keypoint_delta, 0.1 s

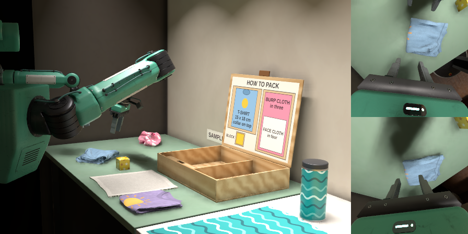R -268 368 1977, -25 97 6, -26 -1 -96, 51. L -419 354 2025, 24 97 -7, -27 0 -96, 49. Base. Camera 493, 0 15 99, 100 0 0

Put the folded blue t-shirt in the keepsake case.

R498510503498500493501499502 L507513499500499497500500497 B500500500
